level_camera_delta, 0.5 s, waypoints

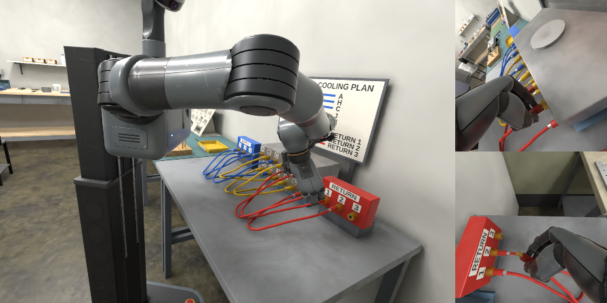R 294 312 628, 36 75 56, 18 53 -83, 9, tips 17 37 122, 25 63 124, 6 62 124, -14 43 57. L 287 330 820, 2 99 -16, 51 -15 -85, 8, tips 15 -32 124, 24 -58 126, 6 -56 125, -13 -42 56. Base. Camera 1279, 2 30 95, 100 -8 0

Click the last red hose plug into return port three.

R502501500500500500491t504528487i499484494m500486493r500500500 L510500505495499496492t506464483i498521491m500518490r500500500 B500500500
